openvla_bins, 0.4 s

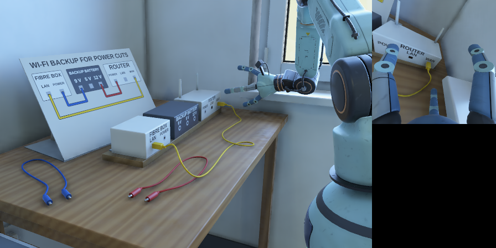R 198 -136 1274, -80 4 60, 58 -23 78, 142, tips 0 -83 147, 71 41 147, -70 40 147. Base. Camera 1144, 0 -96 -29

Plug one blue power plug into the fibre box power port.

120 121 112 133 117 123 255 128 132 129 124 126 130 132 126 129 128 128 128
